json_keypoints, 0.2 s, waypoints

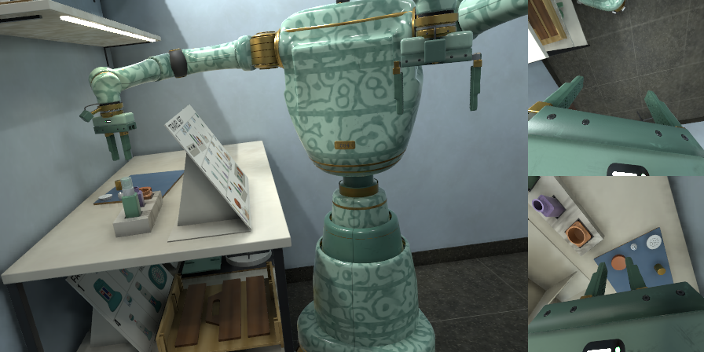R 385 -605 149, 0 1 -100, 12 -99 -1, 33. L 467 245 256, 0 0 -100, 0 100 0, 110. Base. Camera 1255 268 369, -87 -42 -28, -40 91 -11
{"right": {"points": [385.8, -605.5, 268.6, 382.1, -578.3, 148.9, 388.7, -631.0, 148.4]}, "left": {"points": [467.4, 245.3, 376.0, 467.2, 310.2, 256.0, 467.4, 180.2, 256.1]}, "base": [0.0, 0.0, 0.000]}

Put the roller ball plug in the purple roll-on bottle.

{"right": {"points": [376.3, -642.0, 232.7, 372.4, -615.3, 112.8, 378.8, -668.0, 112.6]}, "left": {"points": [467.7, 245.2, 375.9, 467.5, 310.2, 255.9, 467.6, 180.2, 255.9]}}
